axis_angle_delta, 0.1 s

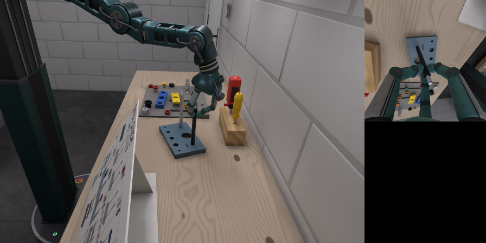R 590 -275 156, -27 7 -96, -93 22 28, 8, tips 0 -13 152, 12 7 152, -9 5 152. Base. Camera 499 -1008 547, 6 86 -51, 100 -4 4

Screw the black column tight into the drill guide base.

position: 0.0 0.0 0.1; rotation: -0.42 0.13 0.90 1.1; gripper: 0.0; thumb: 0.0 0.4 -0.2; index: -0.6 -0.2 -0.3; middle: 0.5 -0.2 -0.3
base: 0.0 0.0 0.0
